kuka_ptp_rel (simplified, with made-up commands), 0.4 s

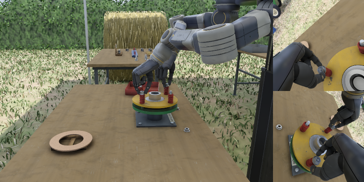R joints 49 84 -107 121 56 -46 33, 383 -58 152, 0 0 -100, 62 79 0, 15, tips 15 26 125, 15 68 125, 7 44 74, -10 40 66, -22 39 59. L joints 30 76 -96 103 39 -76 77, 504 62 154, 0 -1 -100, -100 4 0, 5, tips 14 -32 124, 16 -60 125, 7 -44 66, -10 -42 59, -21 -40 54. Torso joints 641. Base. Camera 551 992 424, -3 -96 -28, -100 3 -1

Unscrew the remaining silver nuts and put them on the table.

R: PTP_REL {A1 -13.85, A2 -14.32, A3 5.42, A4 3.53, A5 -24.94, A6 -41.57, A7 46.88}
R: GRIP(14.2)
L: PTP_REL {A1 -16.49, A2 -3.97, A3 7.69, A4 -13.01, A5 -0.69, A6 -28.93, A7 33.19}
L: GRIP(0.0)
L: SET_thumb({thumb_x 1.1, thumb_y -5.6, thumb_z -2.0})
L: SET_index({index_x 1.0, index_y 4.6, index_z -2.0})
L: SET_middle({middle_x 0.1, middle_y 0.0, middle_z -1.8})
L: SET_ring({ring_x 0.1, ring_y -0.9, ring_z -2.1})
L: SET_little({little_x -0.4, little_y -1.3, little_z -2.2})
